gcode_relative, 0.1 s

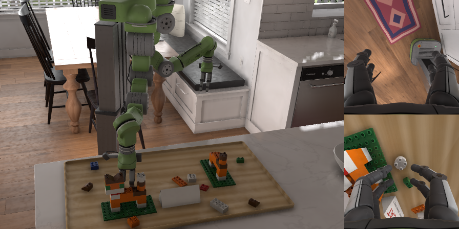R 148 -622 57, 0 0 -100, -24 97 0, 40, tips 19 -28 146, 18 28 146, -18 28 146, -18 -27 146. L 316 396 73, 0 0 -100, 0 -100 0, 126, tips 18 74 147, 18 -74 147, -18 -74 147, -18 74 147. Base. Camera 530 -1779 982, -17 87 -46, 98 20 3

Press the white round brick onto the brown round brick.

T1 G91 G1 X0.0 Y0.0 Z0.0 A0.0 B0.0 C0.0 S39.5
